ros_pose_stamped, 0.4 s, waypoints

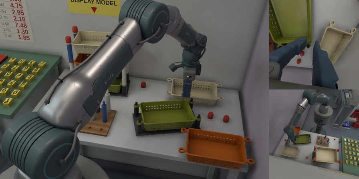R 744 -127 117, 11 3 -99, 95 28 12, 24. Base. Camera -262 -369 849, 73 36 -59, 45 -89 1
pose: {position: {x: 0.7440, y: -0.1268, z: 0.1167}, orientation: {x: 0.600, y: 0.798, z: 0.048, w: 0.036}}
gripper: {position: 0.0240}
base: {forward: 0.0000, left: 0.0000, turn_left: 0.000}

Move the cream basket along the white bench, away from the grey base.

pose: {position: {x: 0.7427, y: -0.1248, z: 0.1185}, orientation: {x: 0.599, y: 0.798, z: 0.049, w: 0.039}}
base: {forward: 0.0089, left: -0.0067, turn_left: 0.000}
